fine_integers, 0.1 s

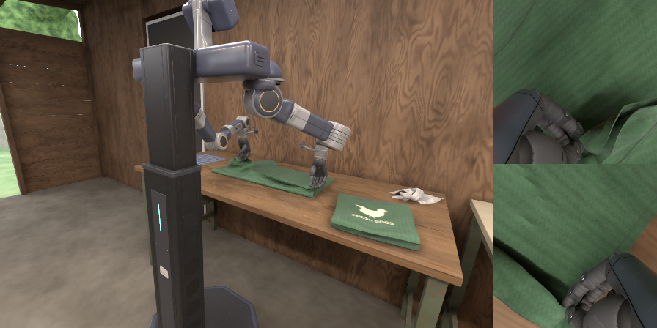R 498 -241 851, -73 0 -68, 68 0 -73, 0, tips 15 49 121, 22 58 126, 4 55 125, -12 51 122, -28 52 109. L 560 238 887, -57 0 -82, -82 0 57, 0, tips 16 -51 120, 23 -58 126, 4 -56 125, -12 -50 122, -28 -52 109. Base. Camera -554 -625 1243, 78 57 -26, 60 -80 2
49772,-24124,85130,-17355,-17434,7552,0,1518,4906,12069,2187,5780,12580,421,5545,12500,-1221,5059,12176,-2785,5221,10908,55984,23765,88663,18781,-18775,-5877,0,1573,-5086,11957,2286,-5758,12612,400,-5574,12477,-1222,-4995,12169,-2802,-5174,10907,0,0,0

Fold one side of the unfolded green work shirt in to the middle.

50570,-24097,84703,-17055,-17084,7998,0,2163,7996,10008,1926,3187,11279,510,4391,11901,-1221,5053,12177,-2777,5218,10909,57566,23794,87127,18488,-18491,-6232,0,2063,-7924,10060,1886,-3058,11312,507,-4413,11891,-1222,-4987,12170,-2792,-5171,10907,1,5,0
